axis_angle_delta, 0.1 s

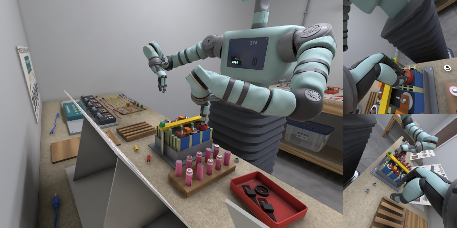R 392 -214 206, 0 0 -100, 17 99 0, 15, tips 13 20 104, 13 58 105, 5 36 62. L 370 50 124, 0 0 -100, 79 62 0, 2, tips 13 -30 104, 13 -50 105, 6 -38 52. Base. Camera 831 476 378, -55 -76 -34, -81 58 2

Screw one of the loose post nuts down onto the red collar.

right position: 0.0 -0.1 0.0; gripper: 1.5; thumb: 0.0 0.0 0.0; index: 0.0 0.0 0.0; middle: 0.0 0.0 0.1
left position: -0.1 -0.1 0.1; rotation: 0.01 0.00 -1.00 8.7; gripper: 0.0; thumb: 0.1 -0.1 0.0; index: 0.1 0.1 -0.1; middle: 0.0 0.0 0.0
base: 0.0 0.0 0.0
